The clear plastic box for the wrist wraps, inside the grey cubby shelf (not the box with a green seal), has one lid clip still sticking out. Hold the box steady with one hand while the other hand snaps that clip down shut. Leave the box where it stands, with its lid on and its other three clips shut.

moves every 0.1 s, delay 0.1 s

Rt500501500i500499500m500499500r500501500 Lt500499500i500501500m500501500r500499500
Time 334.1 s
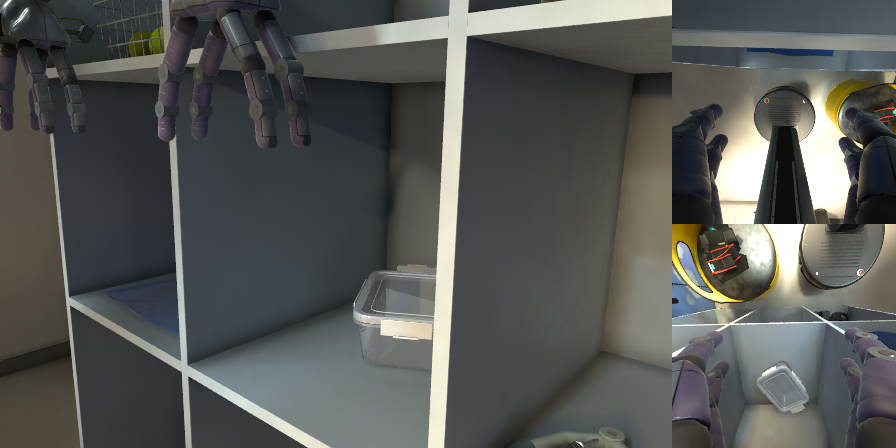C512 R472506394500600500426500567151t522413676i522587676m478587676r478413676e430458298 L384506461500600500574500433151t522588676i522412676m478412676r478588676e300463521

R499501500501500500500t500509500i500491500m500491500r500509500 L500502497499500498500t500491500i500509500m500509500r500491500
R498503499503500500500t500512500i500488500m500488500r500512500 L501506492498500496500t500488500i500512500m500512500r500488500
R497507498506499500500t500511500i500489500m500489500r500511500 L503512484495499492500t500489500i500511500m500511500r500489500
R496511499508498501500t500508499i500490499m500490499r500510499 L504518475492498487500t500492500i500511500m500511500r500489500
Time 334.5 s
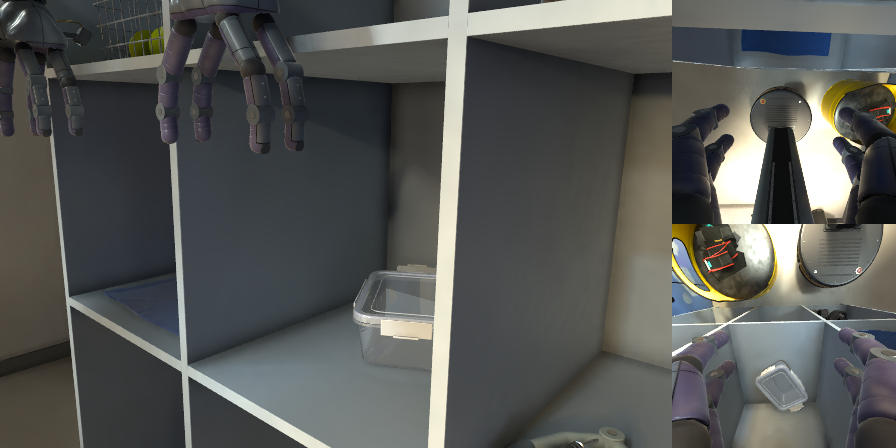C512 R471508394500600505425496566132t522424676i522575676m478575676r478425676e425461297 L386509457507600496575493434132t522576676i522424676m478424676r478576676e297465520

R496513501510498501500t500505500i500489500m500489500r500511500 L505520470491498484500t500495500i500511500m500511500r500489500
R497514501510499500500t500505500i500489500m500489500r500511500 L506521470490498484500t500495500i500511500m500511500r500489500
R498515502510499500500t500506500i500488500m500488500r500512500 L507522470489498484500t500494500i500511500m500511500r500489500
R499515503510498501500t500508500i500489500m500489500r500511500 L508522470489498484500t500493500i500511500m500511500r500489500
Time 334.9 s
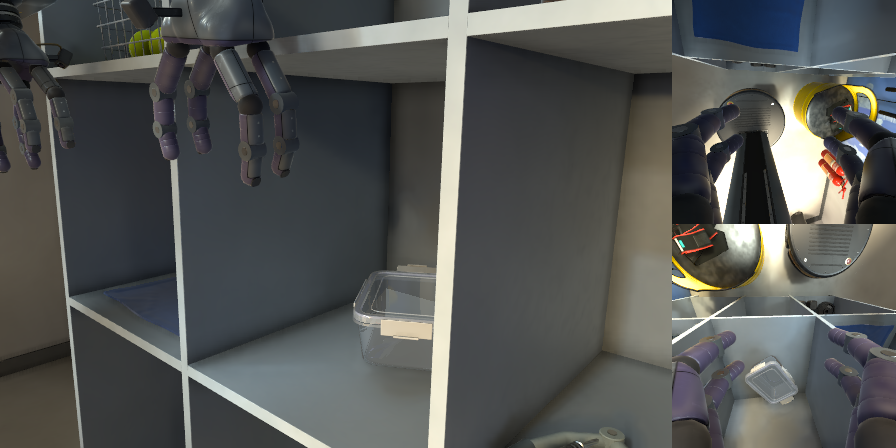C512 R470514395498598520424486563112t522432676i522562676m478562676r478438676e414469295 L389518443530594483572466439112t522568676i522437676m478437676r478563676e284471516

R499515504511498501500t500508500i500490500m500490500r500510500 L508521470489498484500t500492500i500511500m500511500r500489500
R499515505511498500500t500508500i500495500m500495500r500505500 L509521470488497484500t500492500i500512500m500511500r500488500
R500515505510498500500t500509500i500496500m500496500r500504500 L509521469488497485500t500491500i500512500m500512500r500488500
R501516506511498501500t500505500i500499500m500499500r500501500 L510522469488497485500t500491500i500512500m500512500r500488500
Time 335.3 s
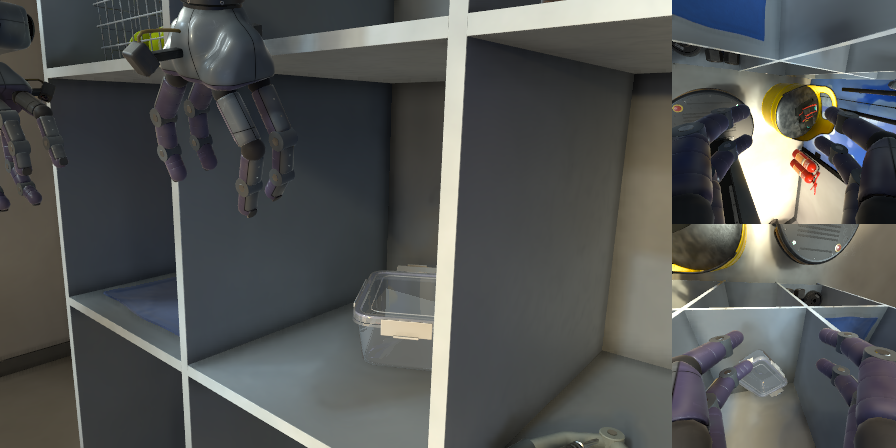C512 R470520398496593535422475557092t522442676i522554676m478554676r478446676e404475295 L394527429550581470563441449088t522558676i522451676m478451676r478549676e274477510

R501517508511497501500t500503500i500489499m500489499r500511499 L512521470487497485500t500491500i500512500m500512500r500488500
R503518509511497501500i500499500m500499500r500501500 L513521470486498486500t500491500i500512500m500512500r500488500
R504518511511497501500t500505500i500493500m500493500r500507500 L514520471486498487500t500489500i500512500m500512500r500488500
R504518512511497501500t500503500i500505500m500504500r500495500 L516521472485497488500t500488500i500512500m500512500r500488500
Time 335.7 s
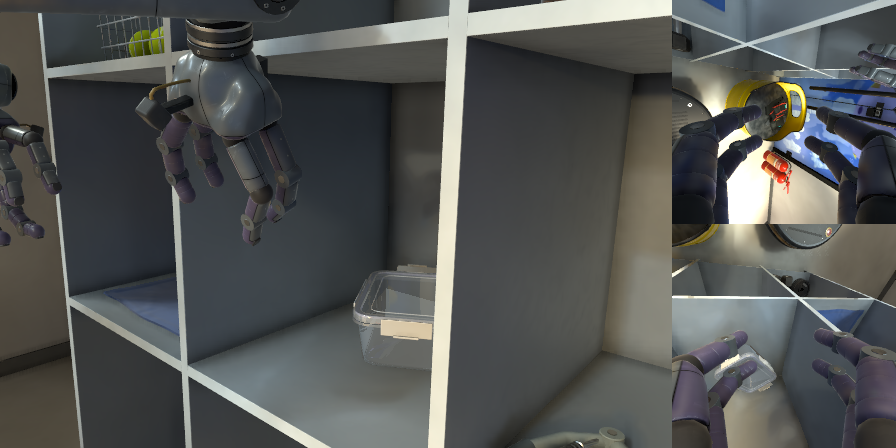C512 R471528402491586550420464548084t522446676i522549676m478549676r478451676e399480297 L401536416566562458551421465062t522546676i522465676m478465676r478535676e269484502

R505519513510497501500 L518520472484497489500t500488500i500513500m500513500r500487500
R506519515510497500500 L520519473483497491500t500488500i500513500m500513500r500487500
R507519517510497500500i500502500r500498500 L521517476483496494500t500487500i500511500m500511500r500489500
R508519518509496501500 L522515480482496496500t500487500i500506500m500506500r500494500
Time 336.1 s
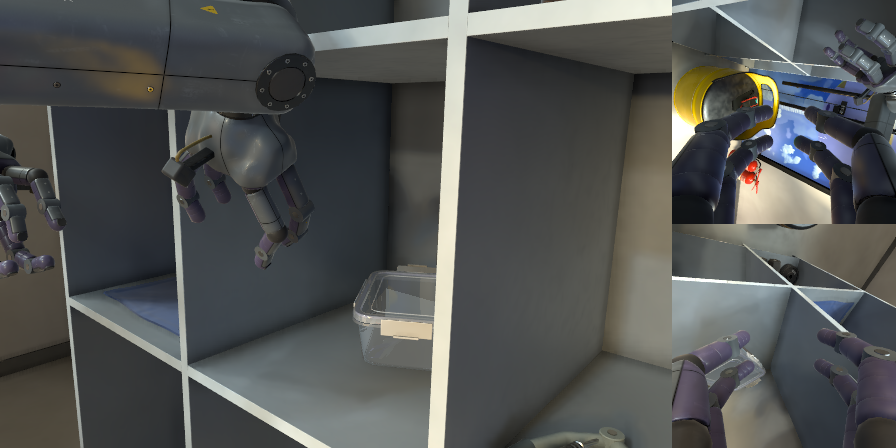C512 R473536409487577562418456537085t522448676i522552676m478551676r478448676e398486303 L410543403576541449541409489031t522530676i522480676m478480676r478520676e277490498

R507518518507496501500m500501500 L522513483482496498500t500487500i500503500m500504500r500497500
R506517516506496500500 L523512489483496501500t500497499i500506498m500506498r500494498e556490512
R505515515505496500500 L520510491482496502500t500491496i500516494m500516494r500484494e548493505
R505512514504496500500 L518508493483496504500t500496499i500504499m500504499r500496499
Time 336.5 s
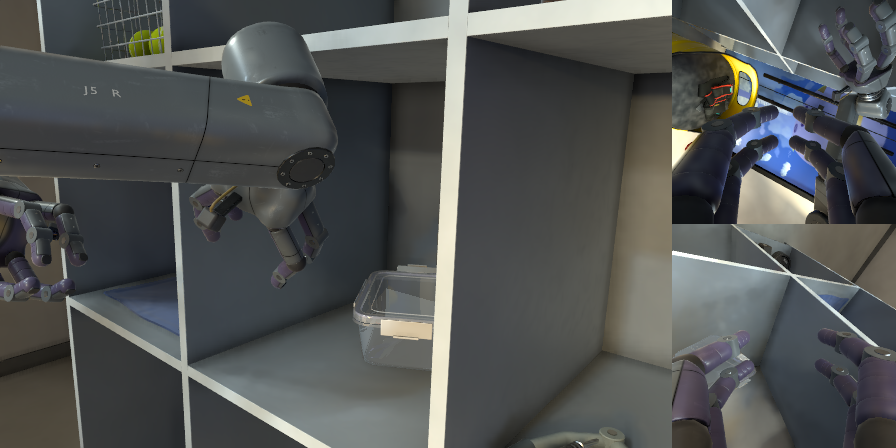C512 R476544417481570569417452527085t522448676i522552676m478552676r478448676e402491310 L420548397579525444540410517012t522520675i522488674m478488674r478512674e301487504

R504511513504496499500 L516506494484496505500t500491498i500507497m500507497r500493497
R504510512503496499500 L516505496484495506500t500501502i500491503m500492503r500508503
R504510511502496500500 L515505498484494506500
R504509511502496500500 L514505498484494506500
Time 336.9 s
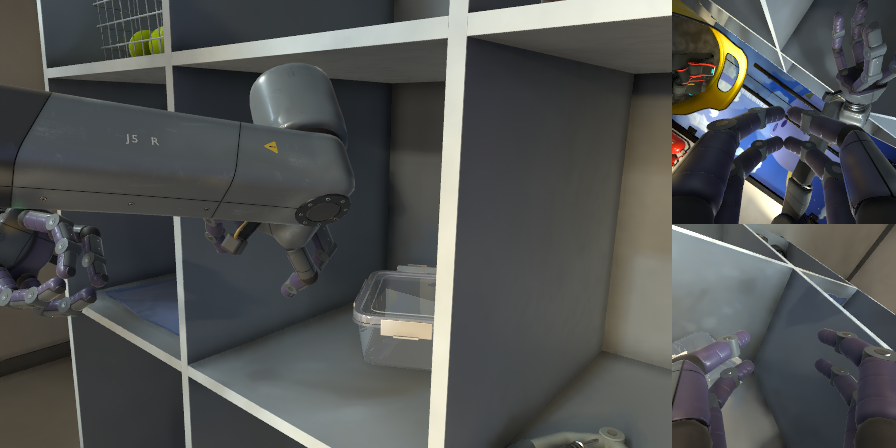C512 R477549423476567570415451518085t522448676i522552676m478552676r478448676e407494316 L428550396582517445545421542009t522516675i522487675m478487675r478513675e312487501

R503509510501496499500 L512505498484494506500
R503508510501496499500 L512504499484494506500
R503507509501496499500 L510503500485494506500
R503506507501497499500 L509503501487495506500
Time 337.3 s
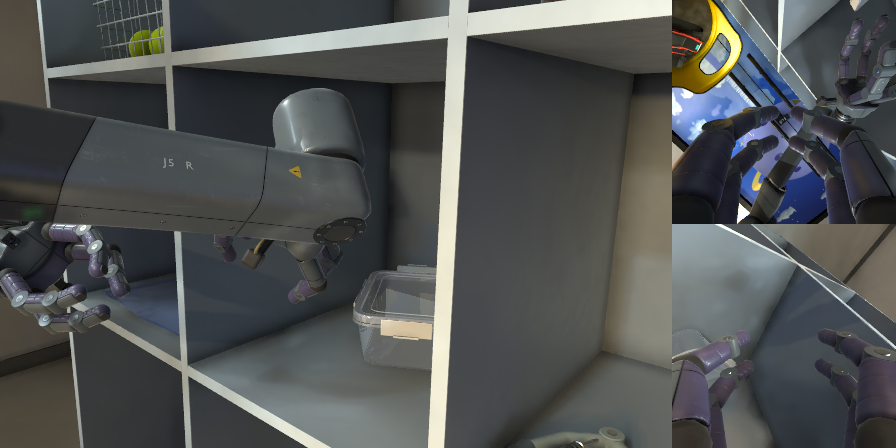C512 R479552427472566570414451512085t522448676i522552676m478552676r478448676e411495321 L433552395585511449547439564014t522517676i522484676m478484676r478516676e316490497

R501504505 L507502500491496504500
R501502504500499500500 L504501500494497502500
R500501502 L501501500497498501500
L500501500499499501500
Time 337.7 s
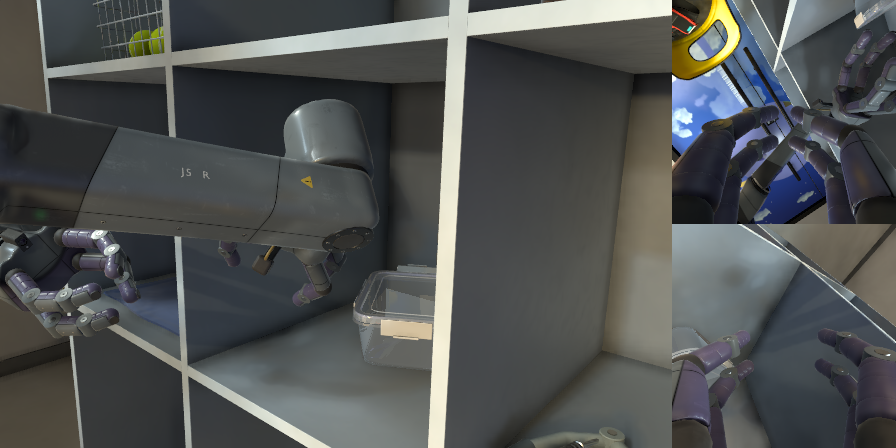C512 R479554429471565570413451509085t522448676i522552676m478552676r478448676e413496323 L435553395587510452546448572014t522517676i522484676m478484676r478516676e317491495

L500500500
R500500500
hold
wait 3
R500499500e499505501 L500499500e499503502
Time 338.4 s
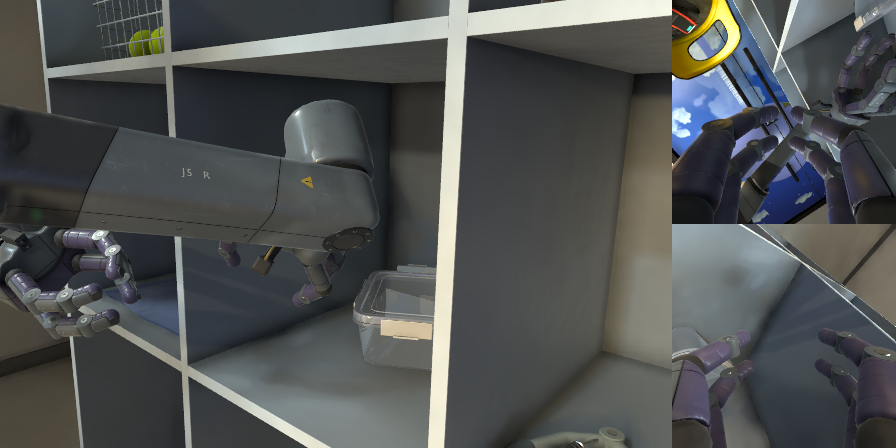C512 R479554429471565570413451510085t522448676i522552676m478552676r478448676e413496322 L435553395587510452546449573014t522517676i522484676m478484676r478516676e317491495

Re500507500 Le498505503
hold
Re501505498 Le497506502
Re501507498 Le496508503
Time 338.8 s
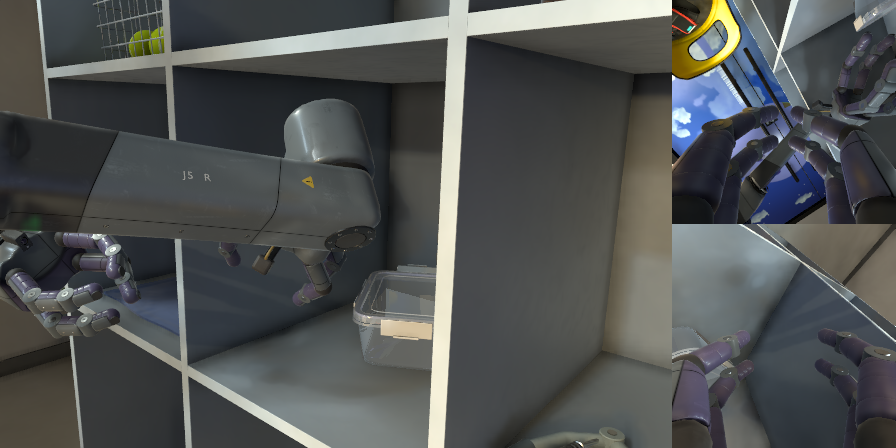C512 R479554429471565570413451510085t522448676i522552676m478552676r478448676e412498322 L436552395587510452546449573014t522517676i522484676m478484676r478516676e316494495

Re501508497 Le496509503
Re501508497 Le496508503
Re501509498 Le496510503
Re502510497 Le495511503
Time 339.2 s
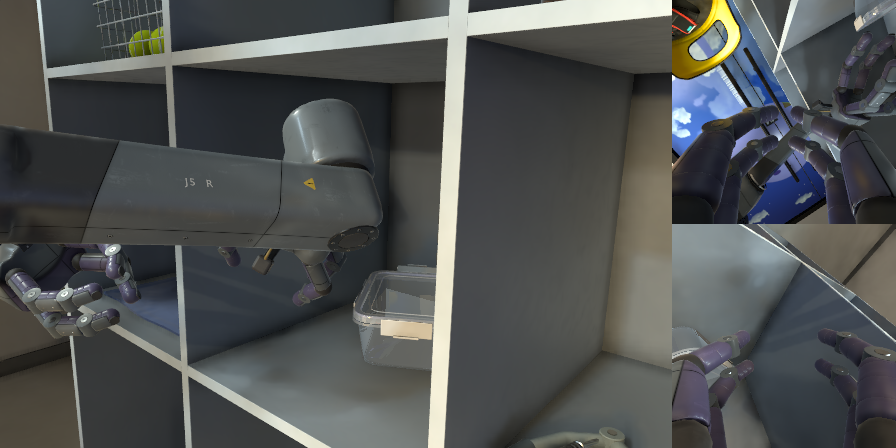C512 R479554429471565570413451510085t522448676i522552676m478552676r478448676e413502321 L436553395587510452546449572014t522517676i522484676m478484676r478516676e314498497

Re502510497 Le495512503
Re502511497 Le495512503
Re502512498 Le495513503
R500499501e502513497 Le494514503
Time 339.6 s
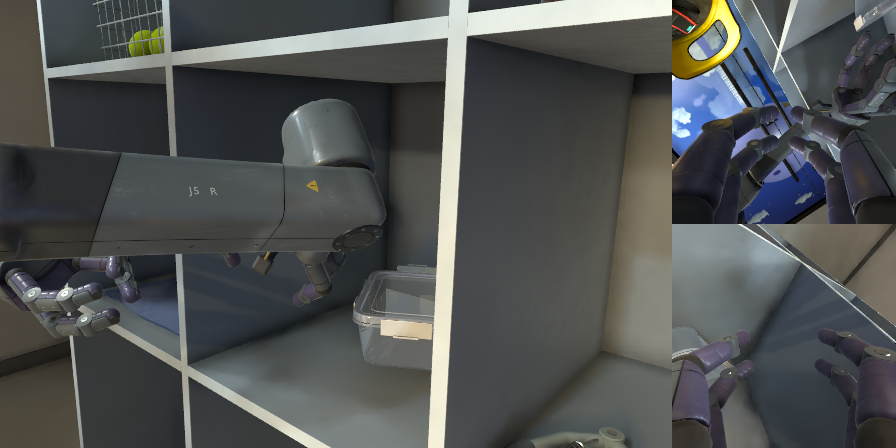C512 R479554429471566570413451510085t522448676i522552676m478552676r478448676e413507319 L436553395587510452546449572014t522517676i522484676m478484676r478516676e311504498

Re503513497 Le493515503
Re503513497 Le493517502
Re503514497 Le492518502
Re503514497 Le492518501
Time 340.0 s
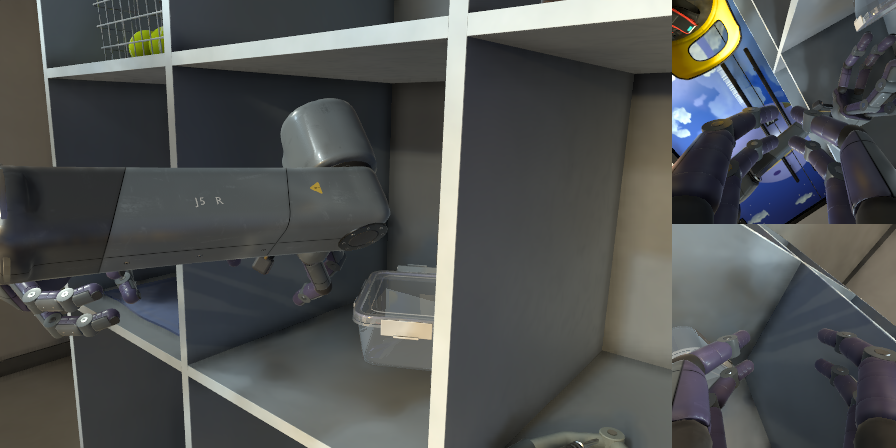C512 R479554429471566570413451510085t522448676i522552676m478552676r478448676e415513318 L436553395587510452546449572014t522517676i522484676m478484676r478516676e308511499

Re503515498 Le491519500
Re503515498 Le491521499
Re504515498 Le490522499
Re504515498 Le489523497
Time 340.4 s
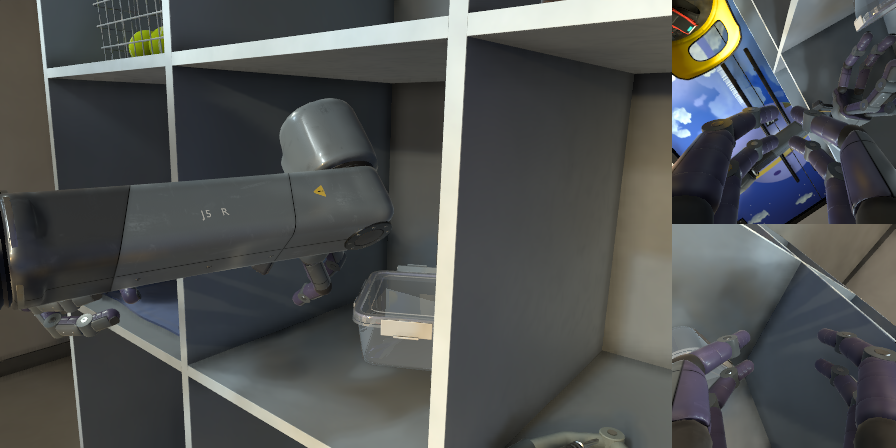C512 R479554429471566570413451510085t522448676i522552676m478552676r478448676e416520317 L436553395587510452546449572014t522517676i522484676m478484676r478516676e304520499

Re504515498 Le489524496
Re504516498 Le488526494
Re505516499 Le487527493
Re505516499 Le488527492
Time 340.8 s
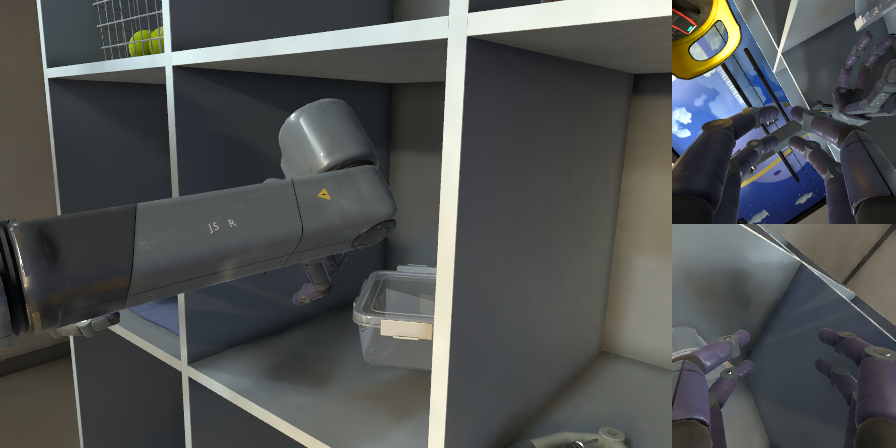C512 R479554429471565570413451510085t522448676i522552676m478552676r478448676e418527316 L436553395587511452546449572014t522517676i522484676m478484676r478516676e298532496

Re505516499 L500498500e493523496
Re505516499 Le500518502
Re506516499 Le506513509
Re506515499 L500500500e510509512
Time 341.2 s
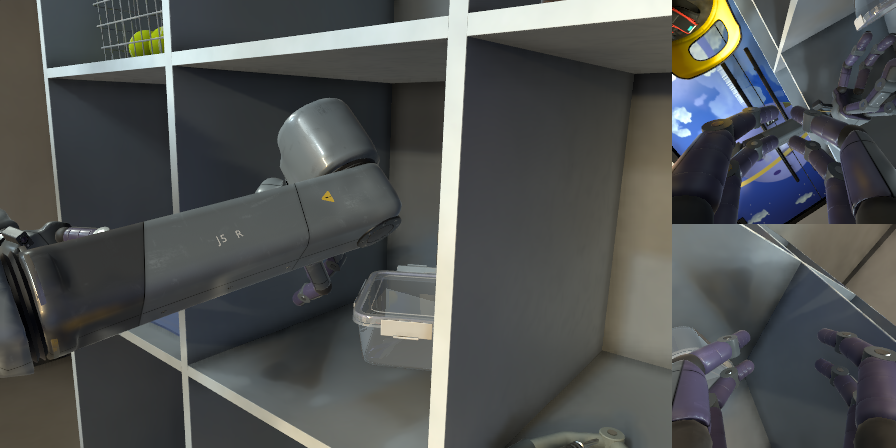C512 R479554429471566570413451510085t522448676i522552676m478552676r478448676e420534315 L436552396587510452546449572014t522517676i522484676m478484676r478516676e298540497

Re506515500 Le512506513
Re505515500 Le511506512
Re505514500 Le511506511
Re506513500 Le510505510
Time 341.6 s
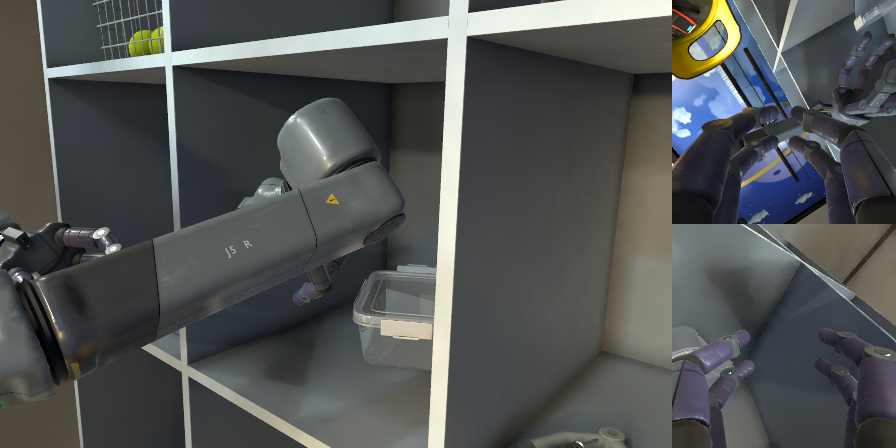C512 R479554429471565570413451510085t522448676i522552676m478552676r478448676e422540315 L436552396587510452546449572014t522517676i522484676m478484676r478516676e303543503

Re506513500 L499501500e510505510
Re506513500 Le509505509
Re505512501 Le509505507
Re505511501 Le508505506
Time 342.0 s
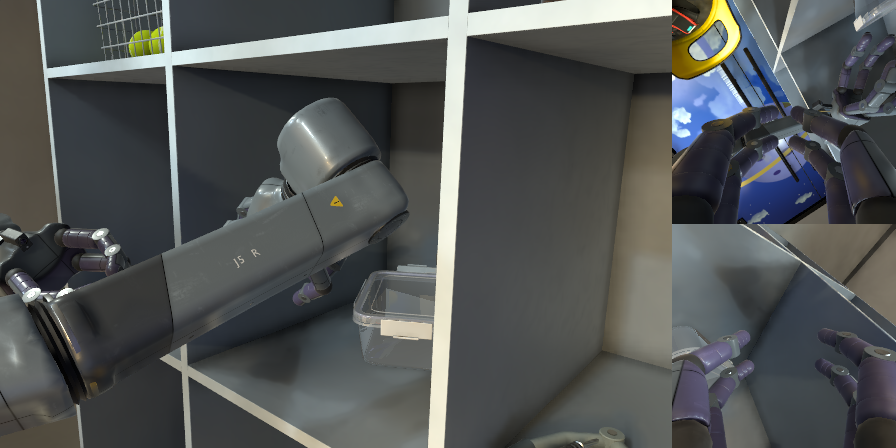C512 R479553429471565570413451510085t522448676i522552676m478552676r478448676e425546315 L435552396587510452546449573014t522517676i522484676m478484676r478516676e307545507

Re505510500 L500500499e508505506
Re505510500 Le507504506
Re504509501 Le506504505
Re504509501 Le505504504
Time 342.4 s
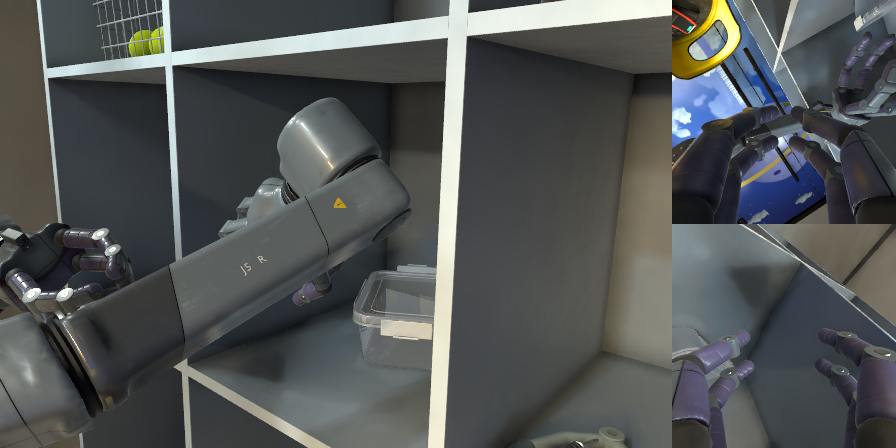C512 R479554429471565570413451510085t522448676i522552676m478552676r478448676e427550316 L436553395587510452546449573014t522517676i522484676m478484676r478516676e310547509

Re504508500 Le505503504
Re503507500 Le505503504
R500501500e503506500 Le504503503
Re503505500
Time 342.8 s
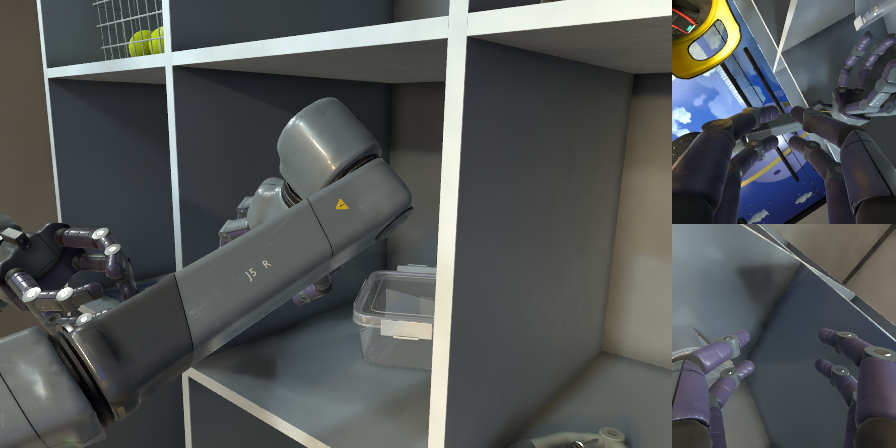C512 R479554429471565570413451510085t522448676i522552676m478552676r478448676e429553316 L436552395587510452546449573014t522517676i522484676m478484676r478516676e313548511

hold
Re501504501 Le502501502
hold
L500501500
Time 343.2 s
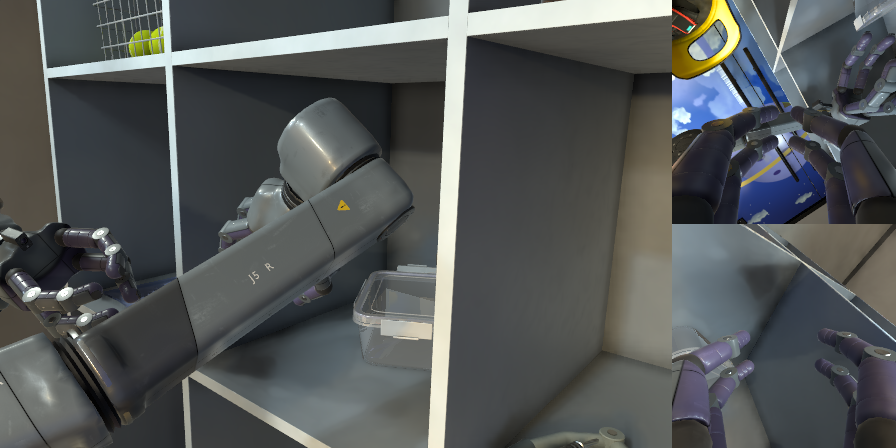C512 R479554429471565570413451510085t522448676i522552676m478552676r478448676e429555316 L436553395587510452546449572014t522517676i522484676m478484676r478516676e313549512

Re501501500 Le501501501
hold
hold
hold
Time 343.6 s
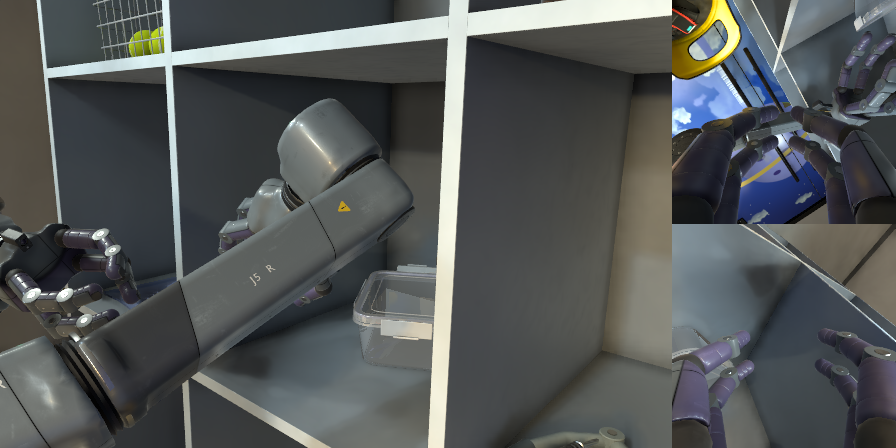C512 R479554429471565570413451510085t522448676i522552676m478552676r478448676e430555316 L436553395587510452546449572014t522517676i522484676m478484676r478516676e314549512

hold
R503501505500498499500 L508501502499497501500
R509501512500496498500 L518501505498494502500
R516501521501494497500 L531502508496490503500
R521501527501493496500 L541503511495486505500
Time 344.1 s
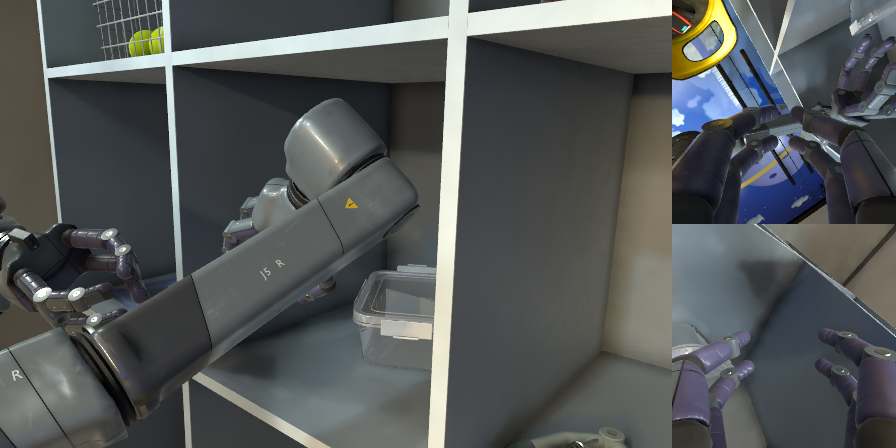C512 R482554433469566569412453506085t522448676i522552676m478552676r478448676e436552320 L441553397590511457542451577014t522517676i522484676m478484676r478516676e319551509

R523501530501492495500 L543503511495485505500
R523501531501491495500e531480524 L542503512496485505500
R523501530502491495500e527483526 L539502512496485505500
R523501528502492495500e521492532 L537502512496486504500
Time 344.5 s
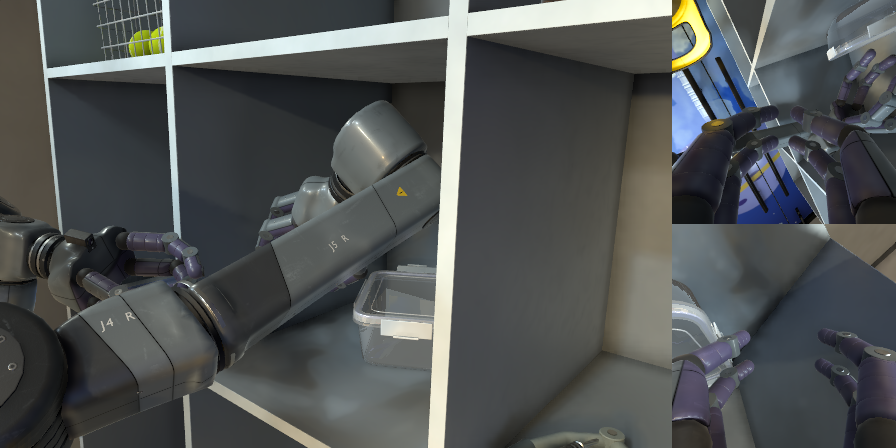C512 R492555447464567565409459492085t522448676i522552676m478552676r478448676e449545332 L461554403596515477527460588014t522517676i522484676m478484676r478516676e332554500

R521501528502491495500e517497538 L536502512496486503500
R521501529502490494500e515496542 L535503514496485503500
R522501531502490493500 L536503516495485503500
R523502533502489492500 L538503519494485502500e522502473
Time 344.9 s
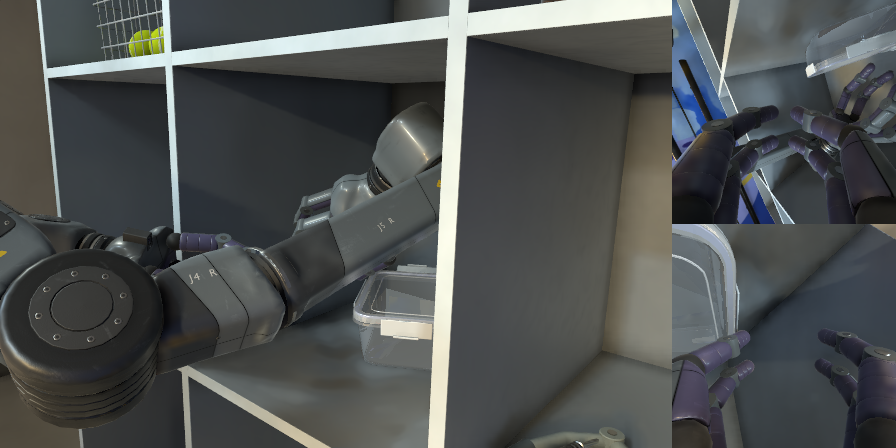C512 R501555459459568561409466476085t522448676i522552676m478552676r478448676e457542351 L477556410598519497509467594014t522517676i522484676m478484676r478516676e342556489

R523502534502488491500 L540503523493484500500e521501473
R522502533501488490500 L539503526492484499500
R521502531500489490500 L538503528491485498500
R519502528499489489500 L537503530490486498500
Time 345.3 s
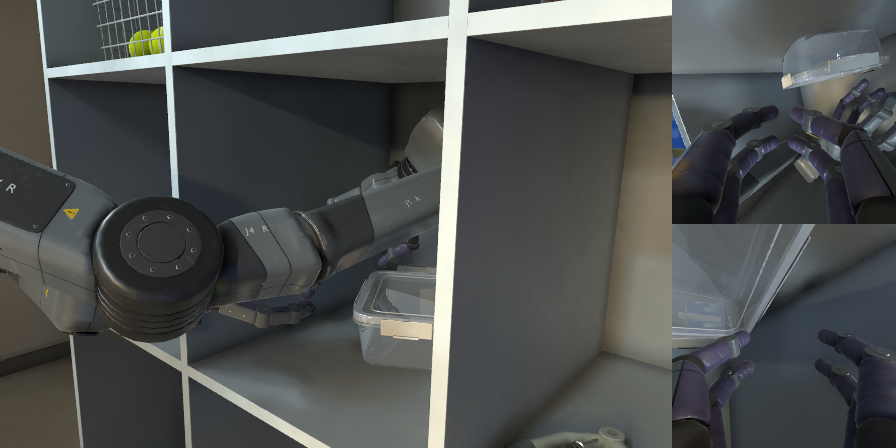C512 R511556473456572554412478458085t522448676i522552676m478552676r478448676e462532373 L495557421596520517487479597014t522517676i522484676m478484676r478516676e351557477

R516502525498490489500 L536502529489488497500
R513502521498492491500 L531501526490490497500
R510502517498494492500 L523501521492492498500
R507501511499496494500 L515500514495495498500e510493492
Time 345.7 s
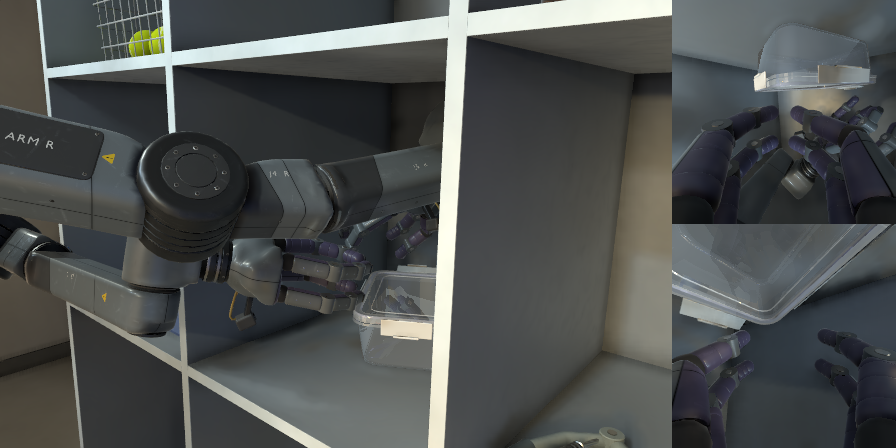C512 R518558483458578546417488446085t522448676i522552676m478552676r478448676e462519389 L509559434593520531470494595014t522517676i522484676m478484676r478516676e357555467

R504500506499498496500 L509500508497497499500
L504500504
hold
hold
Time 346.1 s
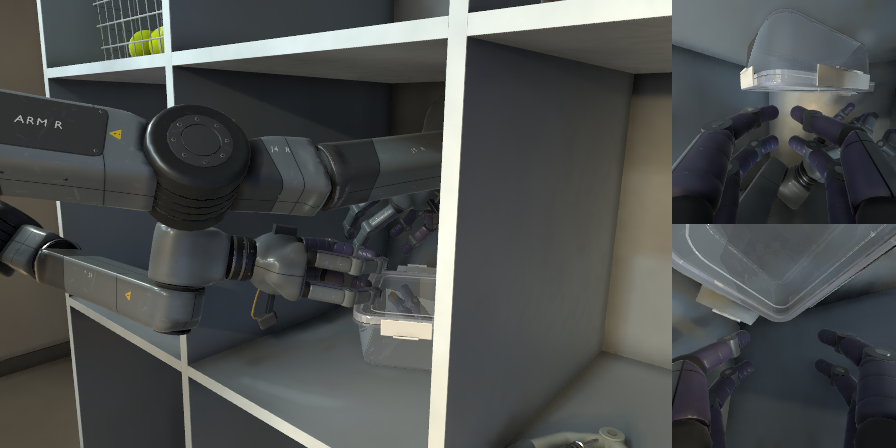C512 R520558486461580544418491443085t522448676i522552676m478552676r478448676e462517392 L513559437592521534466498594014t522517676i522484676m478484676r478516676e359554466

hold
hold
hold
L501505500
L502512500
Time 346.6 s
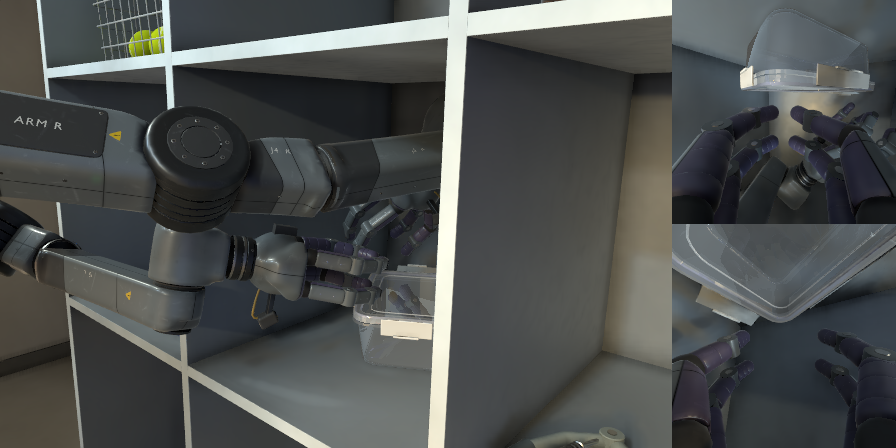C512 R520558486461581544418491443085t522448676i522552676m478552676r478448676e462517392 L513560437592521534466498594014t522517676i522484676m478484676r478516676e359554466

L502516500
L501517500
L500514500
L500512500e501498502
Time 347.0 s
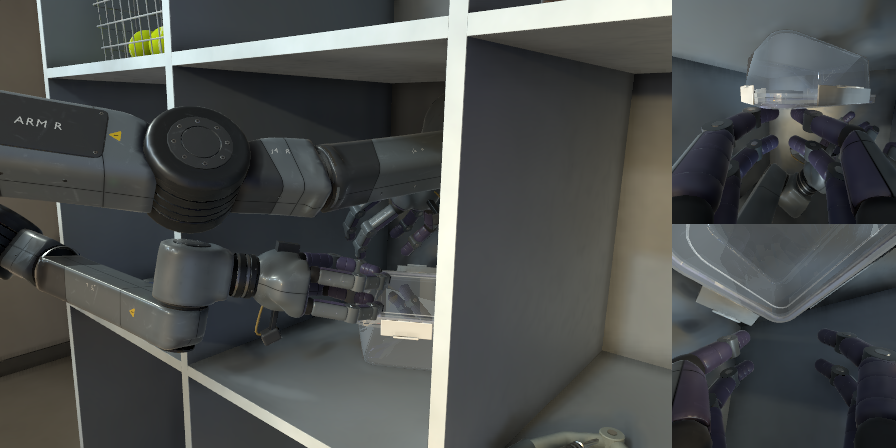C512 R520558485461581544418492443085t522448676i522552676m478552676r478448676e462517392 L514565437592519534466498594013t522517676i522484675m478484676r478516676e359554465

L500511501
L500510501t500499500i500498501
L500509501
Li500497501
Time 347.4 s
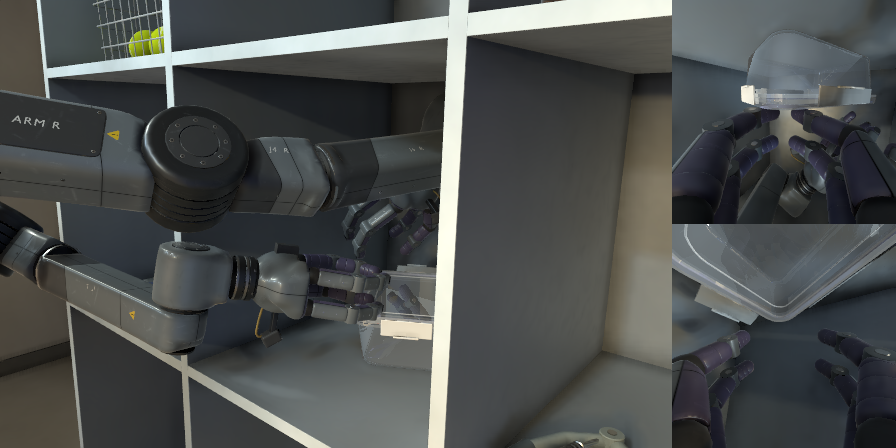C512 R519558485461581544418492443085t522448676i522552676m478552676r478448676e462517392 L514565437592519534466499594013t522517676i522485675m478484676r478516676e359554466

hold
hold
R501507501 Lt501499500i500497501
R502513502 Li500496501
R502515502 Lt501498500
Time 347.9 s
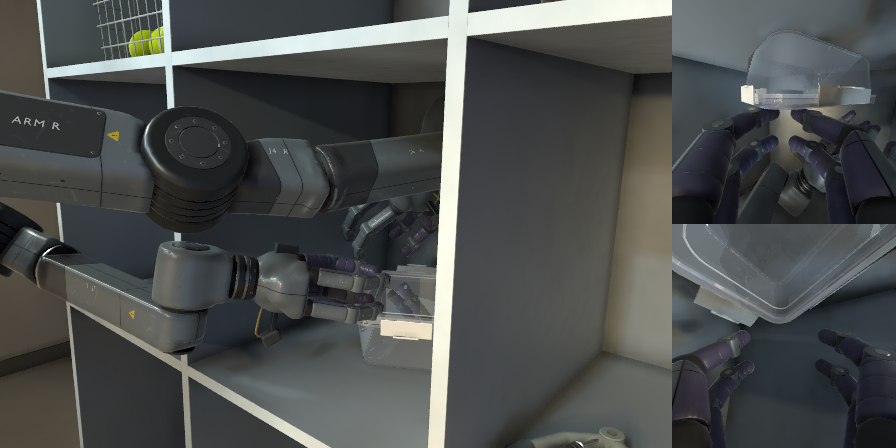C512 R520560486461581544418491443085t522448676i522552676m478552676r478448676e462517392 L513565437592519534466499594013t522517676i522485676m478484676r478516676e359554466

R502514501 L500508501
R501515501
R501515501 Li500496501
R501514500
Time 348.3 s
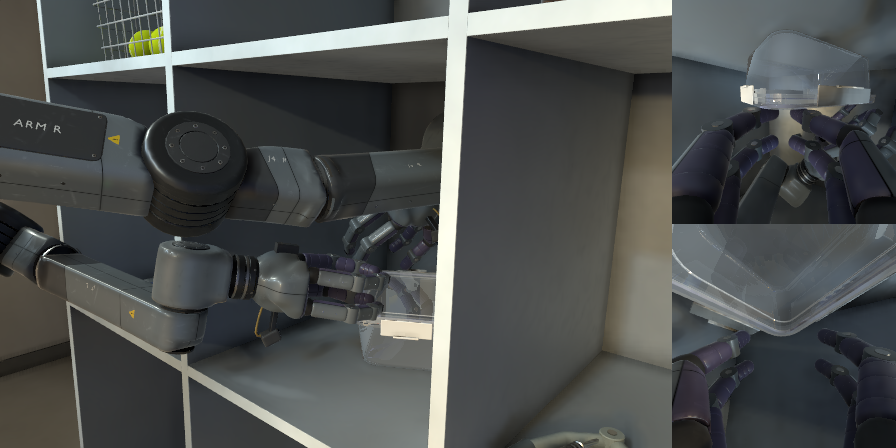C512 R520566486461581544418491443085t522448676i522552676m478552676r478448676e461519393 L513565437592519534466499594013t522516676i522484676m478484676r478516676e359554466

R501513499 Lt500499499i500496502
R501511497
R501507497
R501504498
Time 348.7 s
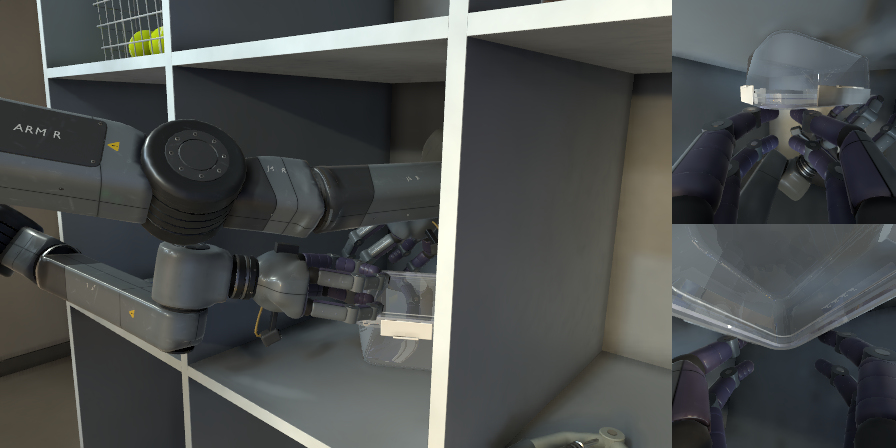C512 R520570486461581545418492443086t522447676i522552676m478552676r478448676e461521392 L513565437592519534466499594013t522516676i522484676m478484676r478516676e359554466

hold
Lt501500500
Li500495502
R501502499t500502500 L500506501t501504500i500491501m500496500r500504500
R501499499 L500496501t500514500i500481501m500487500r500513500
R500494500 L500485500t500522499i500469500m500480500r500520500
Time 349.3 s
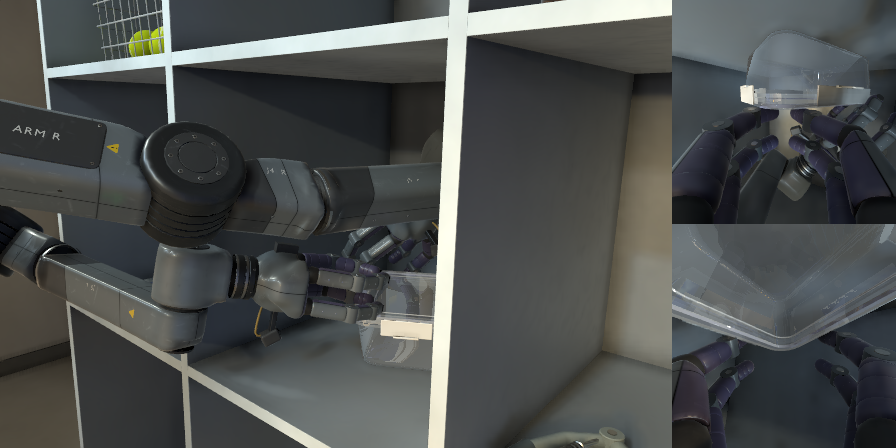C512 R520570485461581544418492443086t522447676i522552676m478552676r478448676e461521392 L513565437592520534466499594016t522518676i522482676m478482676r478518676e359554466

R497488499502499501500 L496484495500500499500t500531499i500466498m500475500r500526500
R493482497506497501500t500498500i500502500m500503500r500498500 L489492488500501498500t500526500i500475499m500473500r500527500
R486474491509495502500t500497500 L480499480501503497500i500488500m500480500r500520500
R479467484511493504500r500498500 L475500473501504495500e488510508
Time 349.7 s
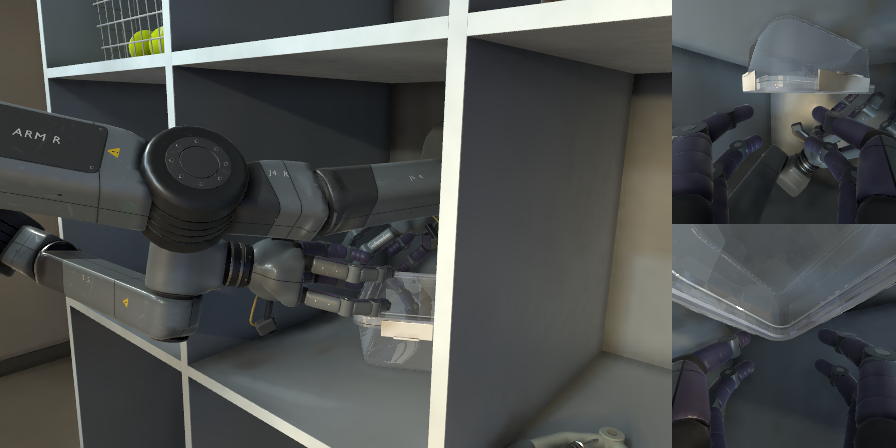C512 R518564484459578548420494440086t522448676i522553676m478553676r478447676e462525386 L510560433593518532467499595086t522552676i522446676m478453676r478547676e357555468

R473469476510493506500 L474501472501504495500t500501500
R468474470509494508500e495527465 L476502474501504495500i500501500
R466480466506495509500 L479503477502504495500
R466486463504496509500 L482504480502504496500
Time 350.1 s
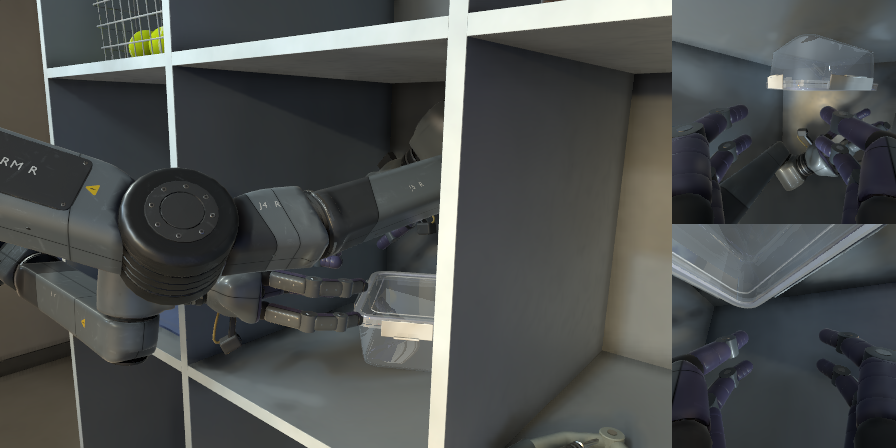C512 R505551473448567554426497433089t522446676i522554676m478554676r478446676e461536369 L499560421596511526473499596090t522555676i522445676m478446676r478554676e352559470

R466490462502497508500e491517456 L485505482502503497500
R465493461501498508500e491510452 L487505484502503497500
R465495461500498508500 L487506486501503497500
R466496461500498507500 L488506487501502498500
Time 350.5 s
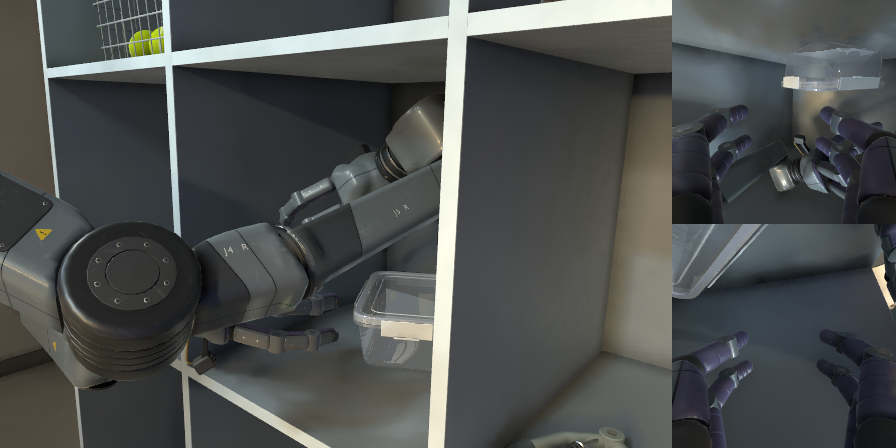C512 R489546456441560554428491431089t522446676i522554676m478554676r478446676e456542347 L493562413597506522478498598090t522555676i522445676m478446676r478554676e349562470

R468497464499498506500e488495452 L490506488502502499500
R471498466499499506500e490480447 L491505490501502498500
R474498470499499505500e490477453 L492505491501502499500
R477498475e489484465 L493504492501501499500
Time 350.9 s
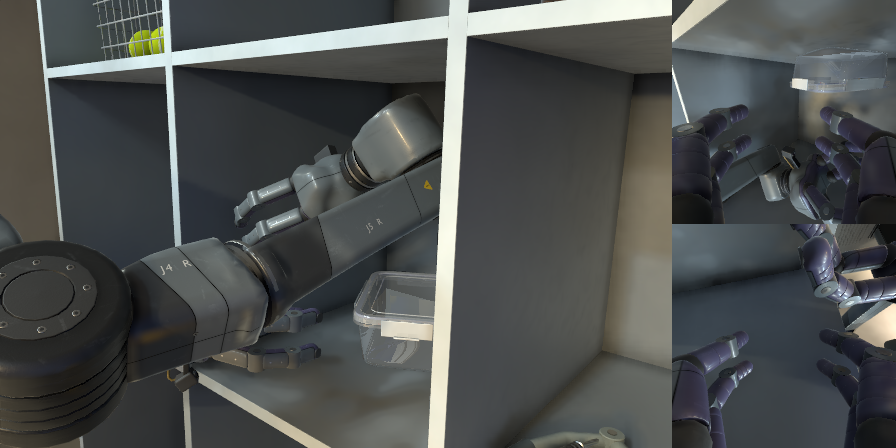C512 R476545440436556553429485431089t522446676i522554676m478554676r478446676e451535324 L488565408598503519481496598090t522555676i522445676m478446676r478554676e348563470

R480498479500499503500e487491473 L493504493501501499500
R480498479e486497478 L494504493
R480498477500499502500 L493504493501501499500
R479498476 L492505492
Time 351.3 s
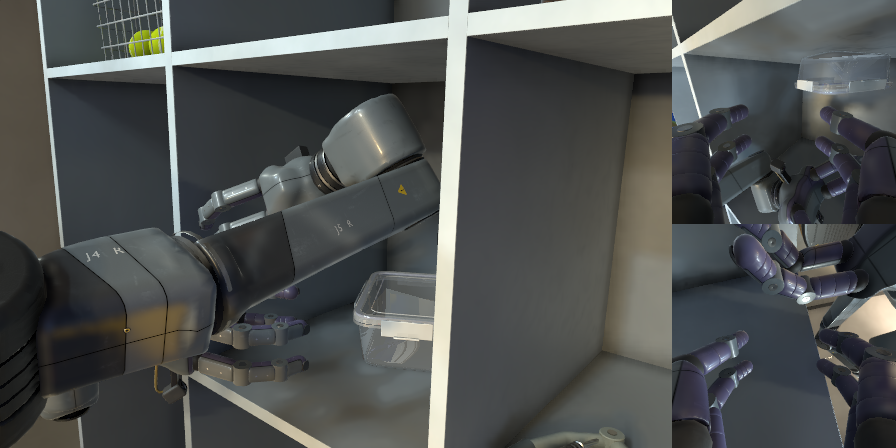C512 R466544430434554552430483430089t522446676i522554676m478554676r478446676e444534313 L486567405598502518483495598090t522555676i522445676m478446676r478554676e347564470

R480497479 L493504492500501500500
R484497484500498501500 L495503494500501500500
R490498489 L496502497
R496500495 L498502499
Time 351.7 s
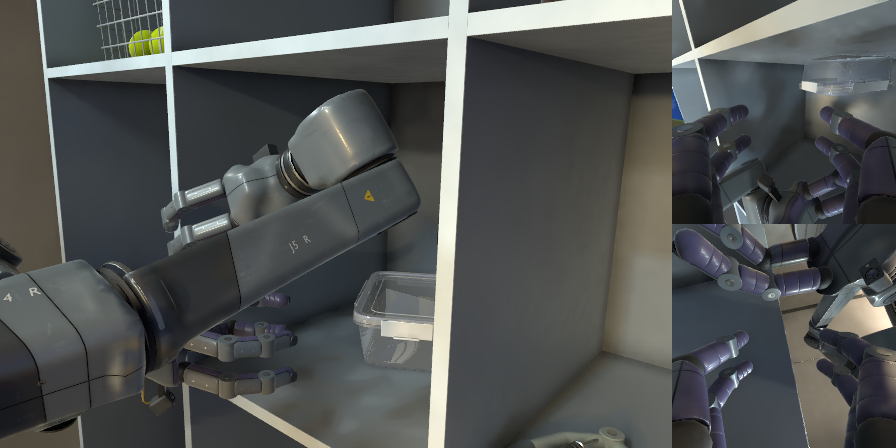C512 R458543421433553552431482430089t522446676i522554676m478554676r478446676e437539309 L483568401599501516484495599090t522555676i522445676m478446676r478554676e346565469

hold
L500500500
R500500500500500500500
hold
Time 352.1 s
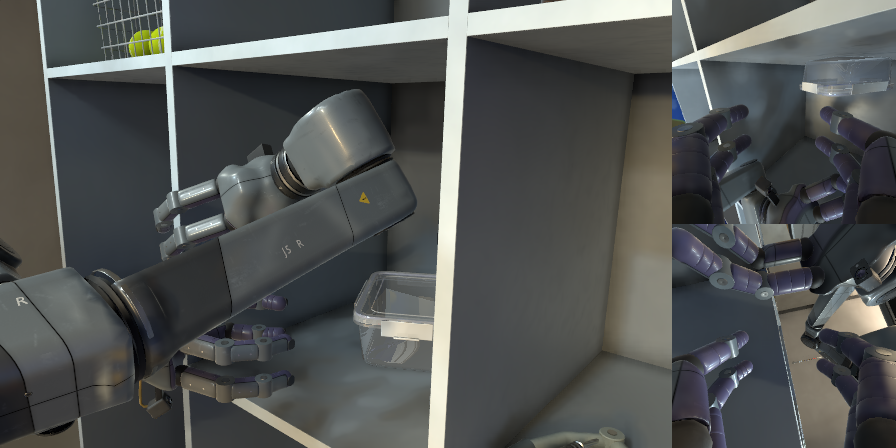C512 R458543420433553552432482429089t522446676i522554676m478554676r478446676e437539309 L483569401599501516484495599090t522555676i522445676m478446676r478554676e346565469

hold
hold
hold
hold
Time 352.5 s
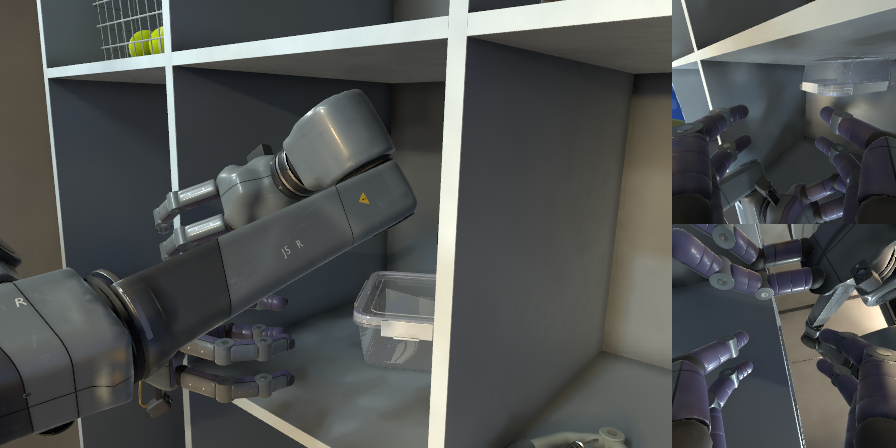C512 R458543420433553552431482429089t522446676i522554676m478554676r478446676e437539308 L483569401599501516484495599090t522555676i522445676m478446676r478554676e346565469

hold
hold
hold
hold
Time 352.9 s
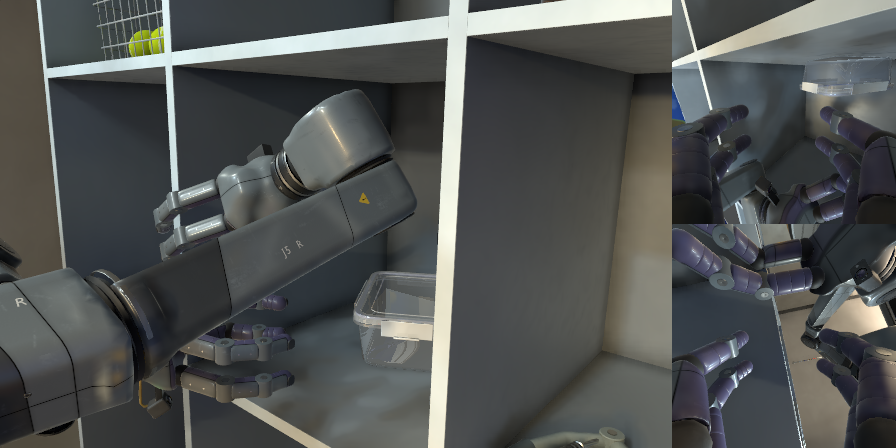C512 R458543420433553552431482429089t522446676i522554676m478554676r478446676e437539309 L483569401599501516484495599090t522555676i522445676m478446676r478554676e346565469

done
